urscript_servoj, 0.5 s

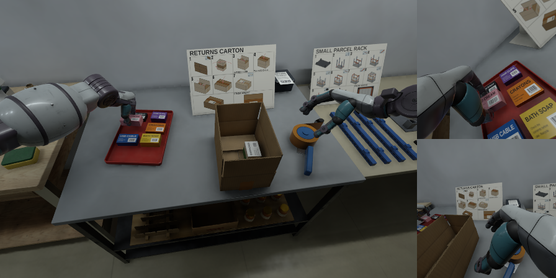R joints 33 86 -31 108 110 -26 18, 628 -420 282, 5 64 -77, 100 -7 1, 91, tips 21 2 154, 30 114 155, 6 113 154. L joints 86 41 -81 78 48 -50 37, 884 241 138, 2 9 -100, -98 17 -1, 20, tips 21 -29 153, 23 -84 155, 9 -54 85. Torso joints 507. Base. Head -8 49. Camera 175 -10 755, 66 -9 -75, -13 -99 0
servoj([0.5729, 1.5096, -0.5347, 1.8906, 1.9173, -0.4568, 0.3136]) # right
rq_move(60) # right
set_thumb([0.021, 0.002, 0.154]) # right
set_index([0.030, 0.114, 0.155]) # right
set_middle([0.006, 0.113, 0.154]) # right
servoj([1.4985, 0.7122, -1.4192, 1.3640, 0.8291, -0.8812, 0.6529]) # left
rq_move(213) # left
set_thumb([0.021, -0.029, 0.153]) # left
set_index([0.023, -0.084, 0.155]) # left
set_middle([0.009, -0.054, 0.085]) # left
set_torso([0.507])
set_base([0.000, 0.000, 0.0000])
set_head([-0.1315, 0.8470])

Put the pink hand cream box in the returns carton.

servoj([0.5721, 1.5075, -0.5364, 1.8896, 1.9135, -0.4574, 0.3153]) # right
rq_move(61) # right
set_middle([0.006, 0.113, 0.155]) # right
servoj([1.5977, 0.6574, -1.4032, 1.6163, 0.7805, -1.1804, 0.8813]) # left
rq_move(245) # left
set_thumb([0.022, -0.044, 0.150]) # left
set_index([0.025, -0.070, 0.152]) # left
set_middle([0.009, -0.055, 0.080]) # left
set_base([0.000, 0.000, -0.0001])
